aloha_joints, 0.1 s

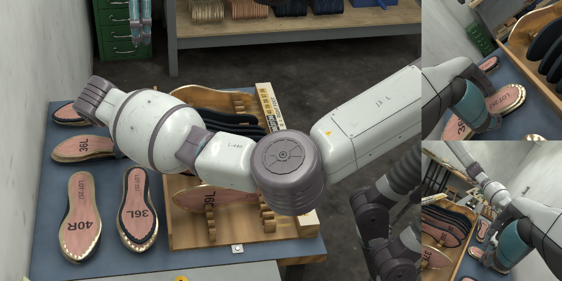R joints 65 40 -21 87 108 -90 -61, 714 -232 213, 0 42 -91, 0 91 42, 36, tips 21 30 153, 30 86 154, 6 86 154. L joints 91 22 -78 70 100 -59 -55, 791 -65 24, 1 -4 -100, 3 100 -4, 47, tips 22 -24 153, 30 -91 155, 6 -92 154. Torso joints 477. Base. Camera 712 1062 993, -10 -75 -66, -99 12 1
[1.588, 0.377, -1.366, 1.214, 1.753, -1.038, -0.962, 0.40, 0.022, -0.024, 0.153, 0.030, -0.091, 0.155, 0.006, -0.092, 0.154, 1.135, 0.704, -0.359, 1.527, 1.880, -1.564, -1.061, 0.30, 0.021, 0.030, 0.153, 0.030, 0.086, 0.154, 0.006, 0.086, 0.154, 0.477, 0.000, 0.000, 0.000]

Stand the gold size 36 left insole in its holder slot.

[1.585, 0.394, -1.342, 1.235, 1.772, -1.042, -0.967, 0.27, 0.023, -0.044, 0.149, 0.030, -0.077, 0.152, 0.006, -0.083, 0.152, 1.134, 0.704, -0.358, 1.529, 1.880, -1.563, -1.060, 0.30, 0.021, 0.030, 0.153, 0.030, 0.086, 0.154, 0.006, 0.086, 0.154, 0.477, 0.000, 0.000, 0.000]
